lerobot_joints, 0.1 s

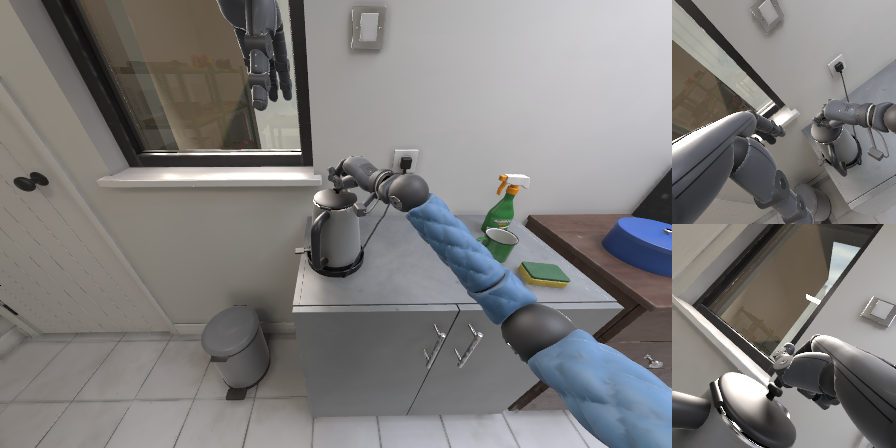R joints 63 15 -39 89 26 -44 20, 709 -22 246, 61 36 -70, 61 35 71, 0, tips 44 82 84, 24 55 123, 6 40 65, -13 37 59. L joints 139 21 -85 81 94 -98 60, 511 82 472, 0 0 -100, -100 0 0, 96, tips 17 13 122, 29 -106 123, 6 -107 125, -18 -107 121. Torso joints 325. Camera 157 -2 497, 83 -1 -56, -1 -100 0
{"right_j1.pos": 63.0, "right_j2.pos": 15.0, "right_j3.pos": -39.4, "right_j4.pos": 89.4, "right_j5.pos": 25.8, "right_j6.pos": -43.9, "right_j7.pos": 20.2, "right_grip.pos": 0, "right_thumb_x.pos": 44.3, "right_thumb_y.pos": 82.3, "right_thumb_z.pos": 84.5, "right_index_x.pos": 24.2, "right_index_y.pos": 54.7, "right_index_z.pos": 123.1, "right_middle_x.pos": 5.6, "right_middle_y.pos": 40.3, "right_middle_z.pos": 64.6, "right_ring_x.pos": -13.0, "right_ring_y.pos": 37.3, "right_ring_z.pos": 59.4, "left_j1.pos": 138.7, "left_j2.pos": 21.2, "left_j3.pos": -84.7, "left_j4.pos": 80.9, "left_j5.pos": 93.6, "left_j6.pos": -97.9, "left_j7.pos": 60.2, "left_grip.pos": 100, "left_thumb_x.pos": 16.9, "left_thumb_y.pos": 12.6, "left_thumb_z.pos": 122.0, "left_index_x.pos": 29.1, "left_index_y.pos": -106.0, "left_index_z.pos": 123.5, "left_middle_x.pos": 5.6, "left_middle_y.pos": -106.9, "left_middle_z.pos": 124.6, "left_ring_x.pos": -18.0, "left_ring_y.pos": -107.0, "left_ring_z.pos": 121.0, "t1.pos": 325.1}

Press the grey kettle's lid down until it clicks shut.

{"right_j1.pos": 62.7, "right_j2.pos": 14.9, "right_j3.pos": -39.8, "right_j4.pos": 88.7, "right_j5.pos": 25.8, "right_j6.pos": -44.1, "right_j7.pos": 20.0, "right_grip.pos": 0, "right_thumb_x.pos": 44.8, "right_thumb_y.pos": 81.9, "right_thumb_z.pos": 84.3, "right_index_x.pos": 23.2, "right_index_y.pos": 42.6, "right_index_z.pos": 117.4, "right_middle_x.pos": 5.6, "right_middle_y.pos": 40.3, "right_middle_z.pos": 64.5, "right_ring_x.pos": -12.7, "right_ring_y.pos": 37.3, "right_ring_z.pos": 59.3, "left_j1.pos": 138.7, "left_j2.pos": 21.1, "left_j3.pos": -84.7, "left_j4.pos": 80.7, "left_j5.pos": 93.6, "left_j6.pos": -97.9, "left_j7.pos": 60.1, "left_grip.pos": 100, "left_thumb_x.pos": 16.9, "left_thumb_y.pos": 12.6, "left_thumb_z.pos": 122.0, "left_index_x.pos": 29.1, "left_index_y.pos": -106.0, "left_index_z.pos": 123.5, "left_middle_x.pos": 5.6, "left_middle_y.pos": -106.9, "left_middle_z.pos": 124.6, "left_ring_x.pos": -18.0, "left_ring_y.pos": -107.0, "left_ring_z.pos": 121.0, "t1.pos": 324.6}
